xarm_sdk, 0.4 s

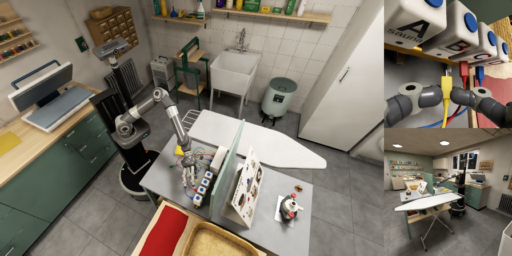R 766 70 969, 71 -41 -57, 14 -71 69, 7, tips 0 -18 157, 30 95 176, 0 12 160, -30 96 176. Base. Camera 1153 -302 2134, -47 46 -75, 73 68 -4
arm.set_servo_cartesian([766.4, 70.2, 969.4, 129.2, -26.6, 39.9])
arm.set_gripper_position(41)
arm.move_thumb(0.0, -18.2, 157.5)
arm.move_index(30.3, 95.0, 175.8)
arm.move_middle(0.0, 12.4, 159.8)
arm.move_ring(-30.3, 95.7, 176.1)
base.move(0.0, 0.0, 0.0)

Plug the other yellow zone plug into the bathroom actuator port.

arm.set_servo_cartesian([775.4, 72.3, 958.0, 129.3, -27.0, 40.1])
arm.set_gripper_position(0)
arm.move_thumb(0.0, -6.2, 151.5)
arm.move_index(30.3, 94.6, 176.0)
arm.move_middle(0.0, -5.6, 149.8)
arm.move_ring(-30.3, 93.7, 176.1)
base.move(0.2, 0.0, 0.0)
